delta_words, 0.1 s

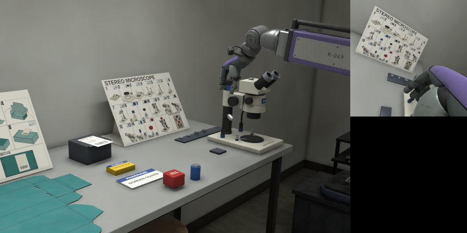R 199 246 1418, -8 100 3, -40 -6 92, 45, tips 15 18 121, 24 78 123, 7 78 122, -8 31 79, -18 32 71. Base. Camera 530, 1 24 97, 100 -3 0

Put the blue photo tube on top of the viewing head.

R left 36 down 41 near 45 tipnear 1 ccw 2 tipright 1 open 1t500499500i500500500m500500500r500500500l500500501 B500500500
